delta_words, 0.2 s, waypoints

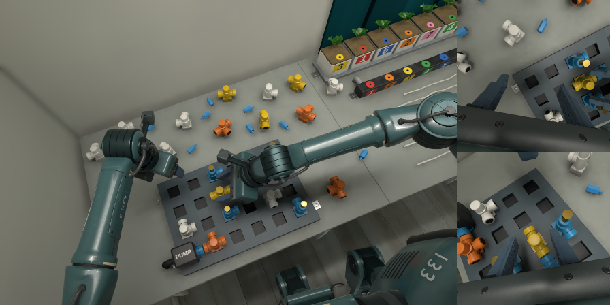R -64 721 248, -62 79 1, 1 -1 100, 52. L -202 660 281, 7 98 20, 95 0 -32, 79. Base. Camera 798, -6 90 44, 100 6 0

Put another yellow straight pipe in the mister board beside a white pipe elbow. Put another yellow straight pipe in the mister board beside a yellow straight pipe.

R right 10 up 30 away 10 tipaway 0 open 27 L right 1 B500500500
